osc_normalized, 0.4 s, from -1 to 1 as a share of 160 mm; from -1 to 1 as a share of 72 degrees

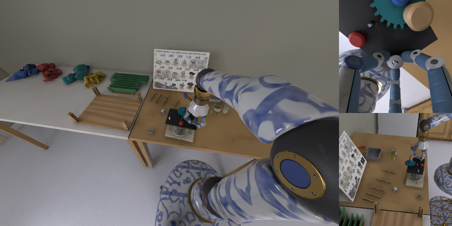R 364 69 146, 0 0 -100, 22 -98 0, 23, tips 0 -19 145, 16 11 146, -18 10 146. Base. Camera 16 160 624, 63 7 -77, 11 -99 0

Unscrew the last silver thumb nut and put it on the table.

[0.001, 0.002, 0.001, -0.003, 0.001, 0.644, 0.88, 0.000, 0.000, 0.000, 0.000, 0.000, 0.000, 0.000, 0.000, 0.000, 0.000, 0.000, 0.000]
